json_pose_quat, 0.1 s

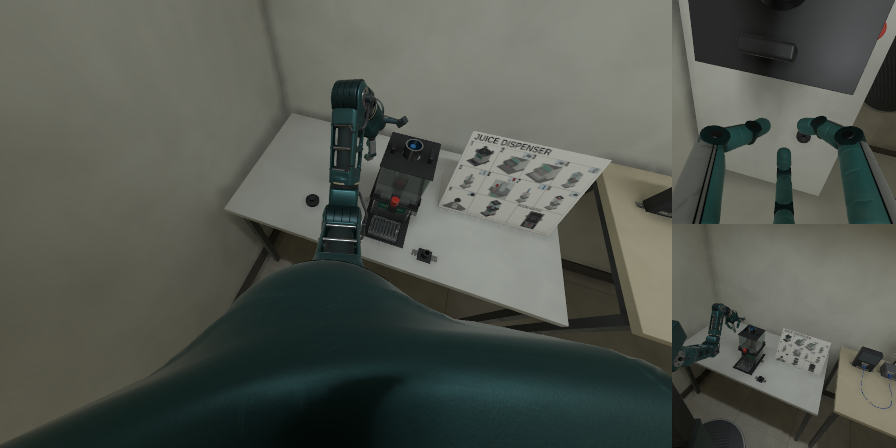R 609 -173 293, 15 -7 -99, -65 75 -16, 38, tips 0 -27 152, 23 13 153, -23 14 152. Base. Camera 94 -9 792, 47 -7 -88, -15 -99 0
{"arm": {"position": [0.609, -0.173, 0.293], "rotation": [0.058, -0.351, 0.932, -0.061], "gripper": 0.038, "thumb": [0.000, -0.027, 0.152], "index": [0.023, 0.013, 0.153], "middle": [-0.023, 0.014, 0.152]}, "base": [0.000, 0.000, 0.000]}

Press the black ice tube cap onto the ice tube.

{"arm": {"position": [0.619, -0.128, 0.247], "rotation": [0.044, -0.396, 0.916, -0.044], "thumb": [0.000, -0.028, 0.152], "index": [0.024, 0.013, 0.153], "middle": [-0.024, 0.013, 0.152]}}
